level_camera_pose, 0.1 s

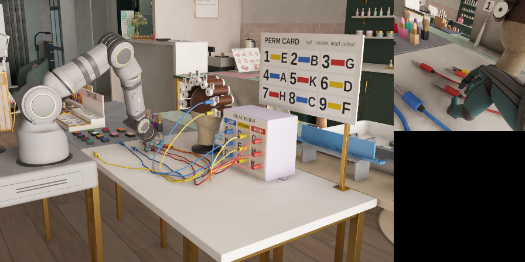R -174 480 1578, -22 88 42, 77 -11 63, 10, tips 14 23 90, 14 56 92, 5 36 62. Base. Camera 486, 0 25 97, 100 0 0
R456620645478588542577489563010t500500500i500500500m500500500 B500500500

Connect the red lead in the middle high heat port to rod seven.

R456622645475588539577494563005t500504500i500496500
